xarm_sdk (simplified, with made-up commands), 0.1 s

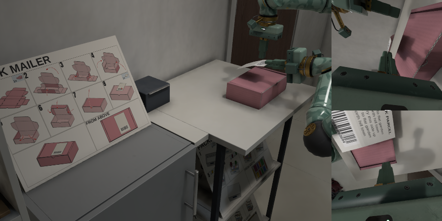R 609 -86 125, 0 -1 -100, 100 -1 0, 0. L 536 13 137, 98 -2 -17, -17 0 -99, 0. Base. Camera 111 1054 542, 57 -66 -49, -76 -66 -1
right.set_servo_cartesian([608.6, -86.5, 125.0, 179.8, 0.4, 89.7])
right.set_gripper_position(0)
left.set_servo_cartesian([535.7, 13.0, 136.8, -99.9, -0.3, -91.3])
left.set_gripper_position(0)
base.move(0.0, 0.0, 0.0)

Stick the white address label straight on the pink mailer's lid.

right.set_servo_cartesian([608.7, -86.4, 124.9, 179.7, 0.4, 89.7])
left.set_servo_cartesian([523.5, -7.4, 127.2, -99.8, -0.3, -91.3])
